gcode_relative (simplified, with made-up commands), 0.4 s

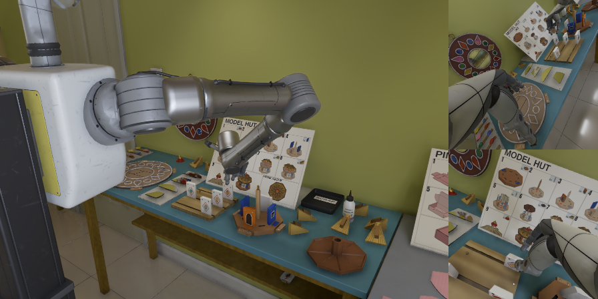R 645 -111 102, 3 29 -96, 99 -10 0, 11, tips 15 31 134, 16 70 135, 7 47 80, -11 43 71. L 498 403 222, 0 0 -100, -82 57 0, 104, tips 9 10 133, 25 -112 135, 6 -113 135, -11 -113 131. Base. Camera -396 -704 650, 81 48 -33, 50 -86 -3

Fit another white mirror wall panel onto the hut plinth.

T1 G91 G1 X-0.2 Y1.6 Z-16.0 A0.6 B0.1 C0.0 S11.2
